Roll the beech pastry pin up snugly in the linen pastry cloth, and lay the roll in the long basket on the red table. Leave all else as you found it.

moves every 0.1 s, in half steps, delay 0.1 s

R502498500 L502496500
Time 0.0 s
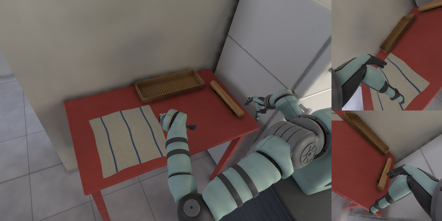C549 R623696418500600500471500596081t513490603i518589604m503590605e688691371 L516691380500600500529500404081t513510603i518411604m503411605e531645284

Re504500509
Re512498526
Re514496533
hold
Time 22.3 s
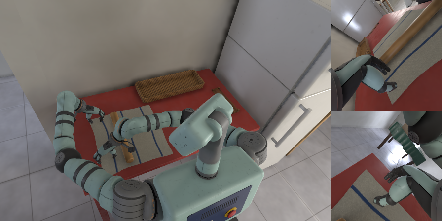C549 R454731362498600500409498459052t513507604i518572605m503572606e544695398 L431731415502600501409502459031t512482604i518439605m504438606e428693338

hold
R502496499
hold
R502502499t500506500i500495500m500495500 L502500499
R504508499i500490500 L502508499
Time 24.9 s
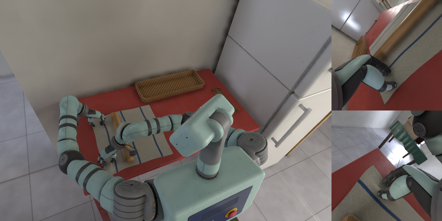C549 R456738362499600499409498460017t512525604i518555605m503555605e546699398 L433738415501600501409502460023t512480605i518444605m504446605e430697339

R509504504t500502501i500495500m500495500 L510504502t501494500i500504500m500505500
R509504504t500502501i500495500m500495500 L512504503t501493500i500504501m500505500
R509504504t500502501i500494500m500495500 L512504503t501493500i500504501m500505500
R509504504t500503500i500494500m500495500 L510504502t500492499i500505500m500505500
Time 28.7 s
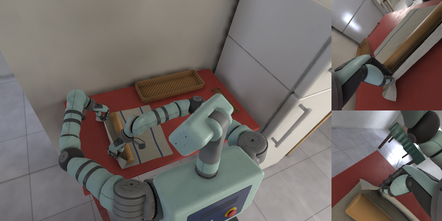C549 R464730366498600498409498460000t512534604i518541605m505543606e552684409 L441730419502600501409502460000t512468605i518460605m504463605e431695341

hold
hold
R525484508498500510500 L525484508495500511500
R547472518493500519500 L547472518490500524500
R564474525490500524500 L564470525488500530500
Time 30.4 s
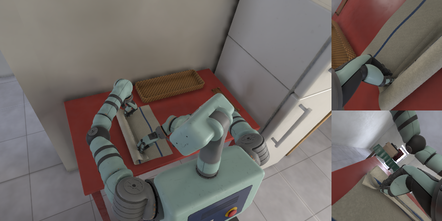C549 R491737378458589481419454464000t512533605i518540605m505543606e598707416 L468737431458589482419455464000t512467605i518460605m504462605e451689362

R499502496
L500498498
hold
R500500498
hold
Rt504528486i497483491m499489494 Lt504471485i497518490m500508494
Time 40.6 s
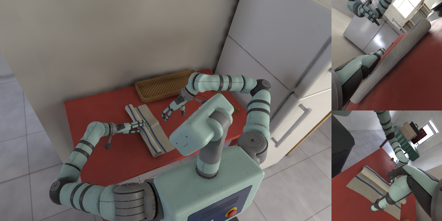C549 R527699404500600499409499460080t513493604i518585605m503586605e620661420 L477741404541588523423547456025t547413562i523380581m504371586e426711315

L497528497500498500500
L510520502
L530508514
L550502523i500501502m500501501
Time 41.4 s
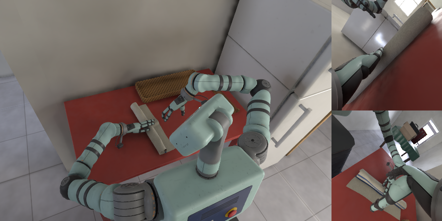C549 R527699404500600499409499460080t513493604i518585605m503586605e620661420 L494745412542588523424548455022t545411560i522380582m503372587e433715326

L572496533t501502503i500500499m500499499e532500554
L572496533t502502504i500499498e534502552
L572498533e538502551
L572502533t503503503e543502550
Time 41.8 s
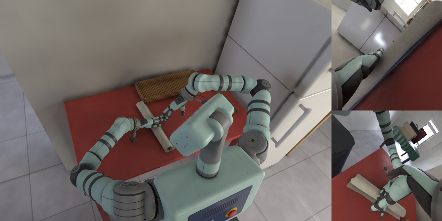C549 R527699404500600499409499460080t513493604i518585605m503586605e620661420 L509743420541588523424547455024t546412562i522380581m503371586e439715337

L572504533t502502502
L572510533
L572514533
L565514529t502501500
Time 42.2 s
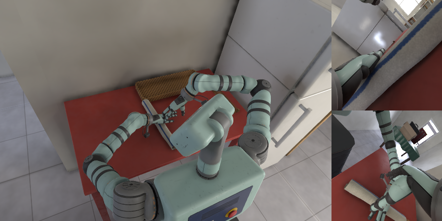C549 R527699404500600499409499460080t513493604i518585605m503586605e620661420 L524743428541589522423546455025t547414564i522380581m503371586e449714348

L550510521
L532508510
L516506502t501500499
L505502497
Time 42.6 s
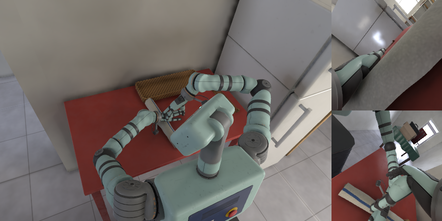C549 R527699404500600499409499460080t513493604i518585605m503586605e620661420 L531744431540589522423545455026t548414564i522380581m503371586e455714352

L503494497t501499499
L501482496t498498499
L501466496t499499499
L501456496
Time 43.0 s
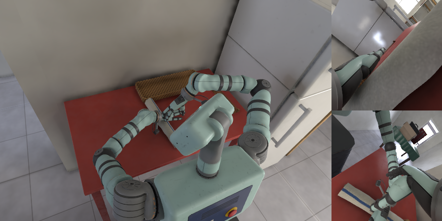C549 R527699404500600499409499460080t513493604i518585605m503586605e620661420 L531741431540589523423546456025t547413562i522380581m503371586e454713352

L500460498
L500472498
hold
hold
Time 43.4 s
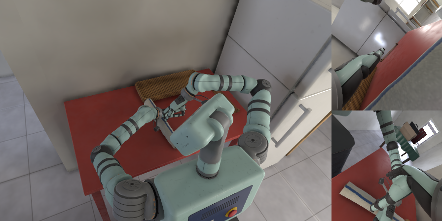C549 R527699404500600499409499460080t513493604i518585605m503586605e620661420 L531735431540588523423547456025t547413562i522380581m503371586e453710353

L499496496
hold
hold
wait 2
L498496500
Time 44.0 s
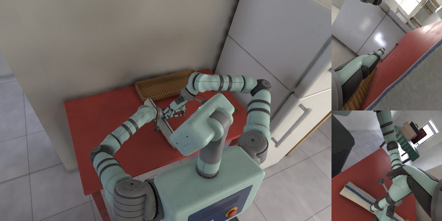C549 R527699404500600499409499460080t513493604i518585605m503586605e620661420 L531735431540588523423547456025t547413562i522380581m503371586e453710353

hold
hold
hold
L488484497
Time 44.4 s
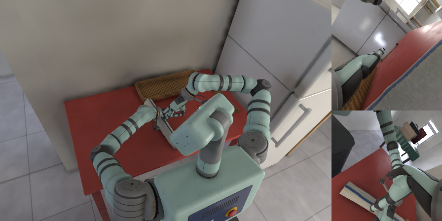C549 R527699404500600499409499460080t513493604i518585605m503586605e620661420 L531735432540588523424547456025t547413562i522380581m503371586e453710353

L474470497
L453454498
R498500500 L432442499
R488510515500496498500 L416430499
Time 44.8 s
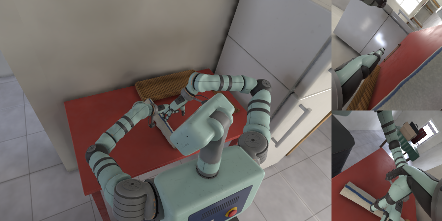C549 R527699404500600499409499460080t513493604i518585605m503586605e620661420 L521726432540588524423547456025t547413562i522380581m503371586e446705351

R478524536500492498500 L407422501
R468540554502490500500 L404420502t499500500
R463550565502488500500 L404422502
R466554561502490500500 L413426500e470454490
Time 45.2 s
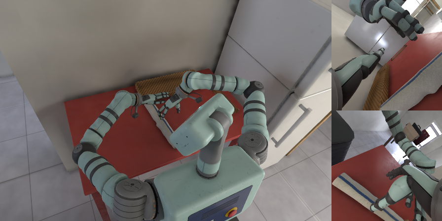C549 R521707416500600499412500453080t513493604i518585605m503586605e612668422 L500710433540588524423547456025t546413562i522380581m503371586e437696348

R473554549502494500500 L424434499
R484544531 L442448500
R492530515 L463464499
R499516504502500500500 L482482497
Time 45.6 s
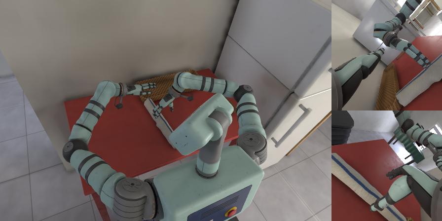C549 R516718423500600499413500450080t513493604i518585605m503586605e607675423 L487699433541588524423547456025t546413562i522380581m503371586e433689346

hold
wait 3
R500496498
hold
L502498499
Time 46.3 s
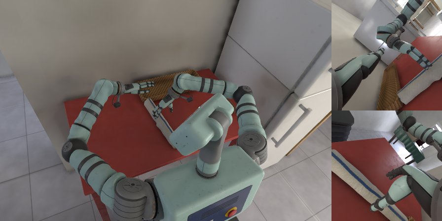C549 R516718424500600500413500450080t513493604i518585605m503586605e607676423 L486699433540588523423547456025t546413562i522380581m503371586e433689346

hold
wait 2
R500522500t500507500i500497500m500494500
R500548502t500513500i500491500m500489500
R500560502t500513500i500490499m500488500
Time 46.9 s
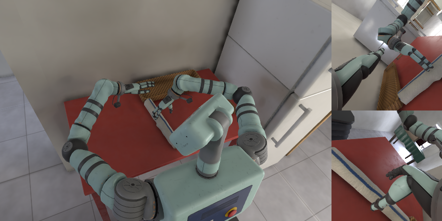C549 R516724424500600500413500450069t513499604i518581606m503581605e606679423 L486699433540588523423547456025t546413562i522380581m503371586e433689346

R500560502t500512500i500491499m500488500
R500552502t500513500i500490500m500488500
R500538500t500506500i500487500m500488500
R500518498t500505500m500495500 L501496496
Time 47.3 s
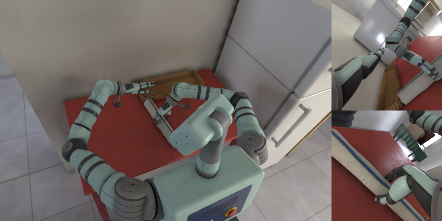C549 R516736425500600500413500450041t513513604i518568605m503566605e605686422 L486699433540588523423547456025t546413562i522380581m503371586e433689346

R500504498t500503500i500495500m500495500
Ri500496500
hold
Rt500505500
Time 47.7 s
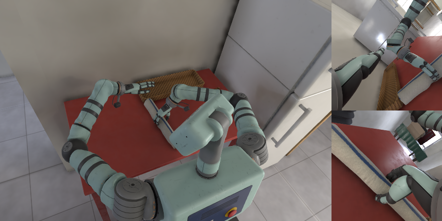C549 R516736425500600500413500450039t513512605i518564606m503564606e605687422 L486699433540588523423547456025t546413562i522380581m503371586e433689346

Rt500506499i500495499m500497499
Rt501521496i500486497m500492498
Rt503533489i499478493m500488496
Rt503535488i499477493m501487496
Rt503534489i499478494
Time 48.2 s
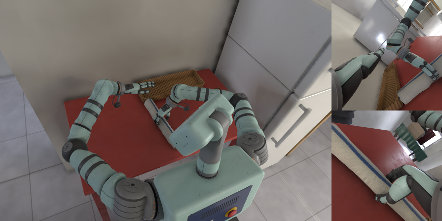C549 R516736425500600500413500450037t513513604i517563605m503563605e605687422 L486699433540588523423547456025t546413562i522380581m503371586e433689346

Rt503532490i500479494m501488497
Rt502530491i500480495
Rt502526493i499482496m500489498
Rt501522495i499485497m500490498
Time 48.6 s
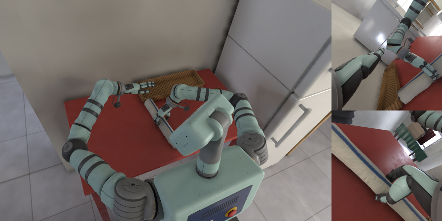C549 R516736425500600500413500450037t513513605i518563605m504563605e605687422 L486699433540588523423547456025t546413562i522380581m503371586e433689346

Rt501519496i499487497m500491498
Rt501517497i500489498m500492498
R502494499t500514498i500490499m500493499
R504470493
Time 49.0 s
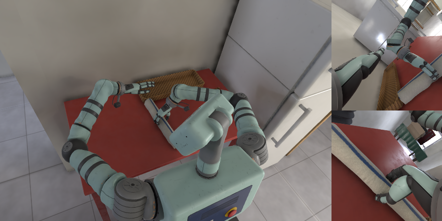C549 R516736425500600500413500450038t513513605i518563606m504563606e605687422 L486699433540588523423547456025t546413562i522380581m503371586e433689346

R507442487t501517497i499488498m500492498e507464506
R510424486t501518497e511452505
R511418490501506502500t501517497i499490497m500493498
R512432518501520504500
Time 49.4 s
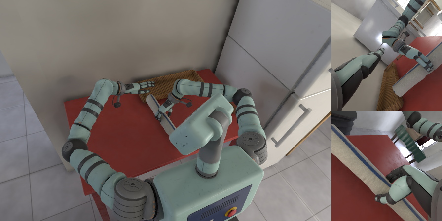C549 R518722423499600501412500452038t513512605i517562606m503562606e609677423 L486698433540588523423547456025t546413562i522380581m503371586e433689346

R513454547501534504500i500490498
R513476563500542506500t501520497i500488498m500493498
R512490567502544507500t501522496i500486497m500492498
R511494569502544507500
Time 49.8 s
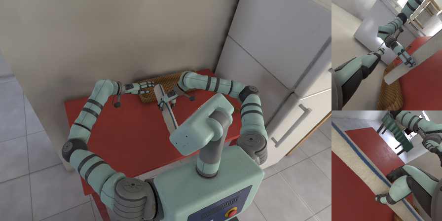C549 R520716436496600502402496479038t513512605i518562606m503562606e614674422 L486699433540588523423547456025t546413562i522380581m503371586e433689346

R510494567504544507500i500487497
R510496567504544507500t501521496
R509496568504544507500t501520496i499488497
R509494568504544507500
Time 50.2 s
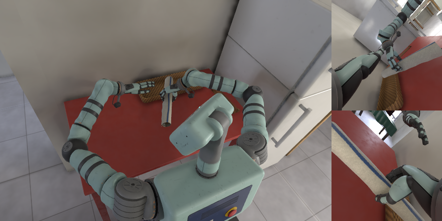C549 R522716452492599506401491512038t512512605i518562606m503562606e617673421 L486699433540588523423547456025t546413562i522380581m503371586e433689346

R510494567504544507500
R510494567502546507500
R509494568504546507500
R509494568504544507500
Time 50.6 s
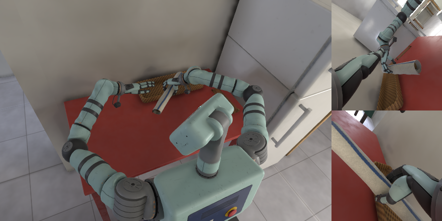C549 R524716467489599511412485544038t512512605i517562605m503562606e616672421 L487699433540588523423547456025t546413562i522380581m503371586e433689346

R510494567504544507500
R508494566504544507500
R507494568504546507500
R509494568504546507500e461502508
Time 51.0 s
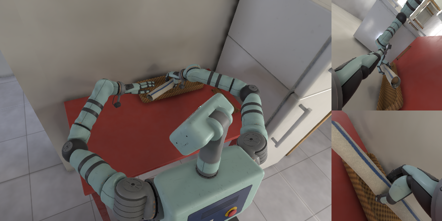C549 R526716483488598516432480571038t512512605i517562605m503562606e612673423 L487699433540588523423547456025t546413562i522380581m503371586e433689346

R508496564504544507500
R506502555503538505500
R505512545503530503500
R504524524503518503500
